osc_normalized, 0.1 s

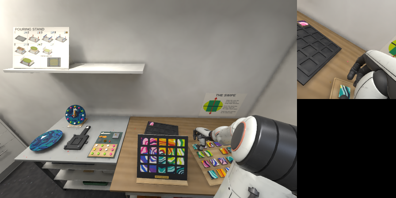R 537 -197 108, 1 11 -99, 100 -5 0, 27, tips 23 33 155, 23 100 157, 9 62 106, -14 57 94, -30 55 85. Base. Camera 32 158 792, 87 2 -50, 3 -100 0

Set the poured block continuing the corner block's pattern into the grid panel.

[-0.121, -0.067, -0.077, -0.010, 0.004, 0.069, 0.60, 0.000, 0.000, 0.000, 0.000, 0.000, 0.000, 0.000, 0.000, 0.000, 0.000, 0.000, 0.000, 0.000, 0.000, 0.000, 0.000, 0.000, 0.000]
